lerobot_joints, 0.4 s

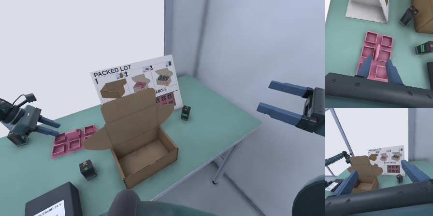R joints -15 25 59 136 -73 75 -34, 334 -338 356, 79 61 -7, 61 -79 1, 110. L joints 55 35 -30 45 -99 91 -86, 585 330 105, 9 -58 -81, -99 -16 1, 36. Torso joints 486. Base. Camera 111 -18 571, 73 -16 -67, -21 -98 0
{"right_j1.pos": -14.8, "right_j2.pos": 25.4, "right_j3.pos": 58.9, "right_j4.pos": 135.6, "right_j5.pos": -73.2, "right_j6.pos": 74.8, "right_j7.pos": -34.3, "right_grip.pos": 100, "left_j1.pos": 54.5, "left_j2.pos": 35.5, "left_j3.pos": -30.2, "left_j4.pos": 44.7, "left_j5.pos": -99.2, "left_j6.pos": 91.0, "left_j7.pos": -86.4, "left_grip.pos": 33, "t1.pos": 486.3, "forward.pos": 0.0, "left.pos": 0.0, "turn_left.pos": 0.0}

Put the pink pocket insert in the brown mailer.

{"right_j1.pos": -14.8, "right_j2.pos": 25.4, "right_j3.pos": 58.9, "right_j4.pos": 135.6, "right_j5.pos": -73.2, "right_j6.pos": 74.8, "right_j7.pos": -34.3, "right_grip.pos": 100, "left_j1.pos": 54.3, "left_j2.pos": 33.4, "left_j3.pos": -31.0, "left_j4.pos": 42.7, "left_j5.pos": -99.8, "left_j6.pos": 88.8, "left_j7.pos": -87.1, "left_grip.pos": 33, "t1.pos": 486.3, "forward.pos": 0.0, "left.pos": 0.0, "turn_left.pos": 0.0}
